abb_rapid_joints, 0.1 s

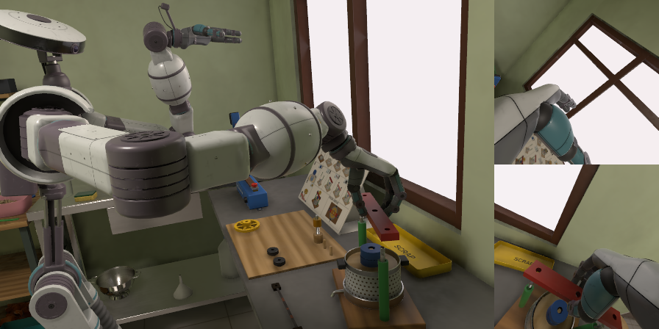R joints 90 74 -83 101 56 -67 60, 701 -527 251, 1 0 -100, 90 -44 0, 32, tips 21 31 153, 34 83 155, 9 83 154. L joints 74 16 -16 134 17 -110 112, 611 94 720, 71 -68 -17, -69 -72 3, 119, tips 21 14 152, 30 -130 154, 6 -130 154. Torso joints 557. Base. Camera 109 -1245 631, 35 90 -26, 92 -38 -11
T_ROB_R: MoveAbsJ [89.8,74.4,-82.6,101.4,55.5,-67.2,59.9], vmax, fine, tool0;
T_ROB_R: g_MoveTo 31.9;
T_ROB_R: Set_thumb [21.5,30.8,153.1];
T_ROB_R: Set_index [34.1,83.0,154.6];
T_ROB_R: Set_middle [8.5,83.3,154.3];
T_ROB_L: MoveAbsJ [73.9,16.5,-16.5,133.9,17.3,-109.5,111.6], vmax, fine, tool0;
T_ROB_L: g_MoveTo 119.0;
T_ROB_L: Set_thumb [21.4,13.5,151.9];
T_ROB_L: Set_index [29.9,-129.6,153.6];
T_ROB_L: Set_middle [5.8,-130.1,154.5];
Set_torso [556.7];
Set_base [0.0,0.0,0.0];

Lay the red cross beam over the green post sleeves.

T_ROB_R: MoveAbsJ [89.2,74.6,-82.8,102.6,54.6,-67.8,61.1], vmax, fine, tool0;
T_ROB_R: g_MoveTo 17.0;
T_ROB_R: Set_thumb [24.4,59.8,144.8];
T_ROB_R: Set_index [32.3,68.4,150.6];
T_ROB_R: Set_middle [7.8,69.6,149.2];
T_ROB_L: MoveAbsJ [73.9,16.5,-16.4,134.0,17.4,-109.6,111.6], vmax, fine, tool0;
T_ROB_L: Set_thumb [21.3,13.5,151.9];
T_ROB_L: Set_index [29.9,-129.5,153.6];
T_ROB_L: Set_middle [5.8,-130.0,154.5];
Set_base [0.0,-0.1,0.0];
